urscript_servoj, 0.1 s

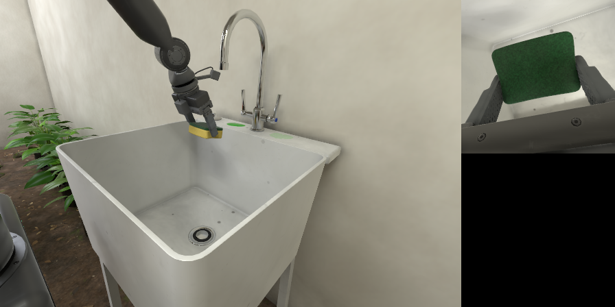R joints -52 24 -46 124 38 17 -19, 577 91 344, 42 -2 -91, -5 -100 0, 86. Camera 139 -388 529, 71 59 -38, 65 -76 4
servoj([-0.9035, 0.4184, -0.7962, 2.1679, 0.6658, 0.2974, -0.3354])
rq_move(56)

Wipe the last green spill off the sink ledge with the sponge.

servoj([-1.0377, 0.5121, -0.8646, 2.0886, 0.6634, 0.3191, -0.1523])
rq_move(58)
